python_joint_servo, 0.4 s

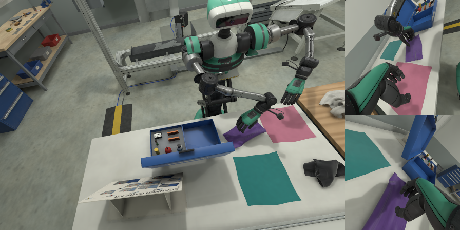R joints 91 -4 -101 67 -112 110 -37, 499 24 915, 1 -2 -100, 29 -96 2, 37, tips 15 21 124, 21 73 125, 4 74 125, -12 75 121, -28 77 109. L joints 56 100 -58 129 104 -46 -20, 382 291 988, 0 0 -100, -71 70 0, 44, tips 15 -17 124, 21 -76 125, 4 -76 125, -12 -77 122, -28 -79 109. Torso joints 280. Base. Camera 974 -364 1781, -62 -4 -78, 12 98 -14
right.servo_j([1.587, -0.068, -1.765, 1.175, -1.952, 1.912, -0.644])
right.gripper.move(0.037)
right.move_thumb(0.015, 0.021, 0.124)
right.move_index(0.021, 0.073, 0.125)
right.move_middle(0.004, 0.074, 0.125)
right.move_ring(-0.012, 0.075, 0.121)
right.move_little(-0.028, 0.077, 0.109)
left.servo_j([0.983, 1.753, -1.004, 2.248, 1.813, -0.802, -0.355])
left.gripper.move(0.044)
left.move_thumb(0.015, -0.017, 0.124)
left.move_index(0.021, -0.076, 0.125)
left.move_middle(0.004, -0.076, 0.125)
left.move_ring(-0.012, -0.077, 0.122)
left.move_little(-0.028, -0.079, 0.109)
torso.move(0.280)
base.move(0.000, 0.000, 0.000)

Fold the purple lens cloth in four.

right.servo_j([1.497, -0.085, -1.746, 1.119, -2.046, 1.903, -0.644])
right.gripper.move(0.041)
right.move_thumb(0.015, 0.019, 0.124)
right.move_index(0.021, 0.075, 0.125)
right.move_middle(0.004, 0.075, 0.125)
left.servo_j([0.986, 1.756, -1.001, 2.250, 1.816, -0.804, -0.355])
left.move_thumb(0.015, -0.018, 0.124)
left.move_middle(0.004, -0.077, 0.125)
torso.move(0.279)
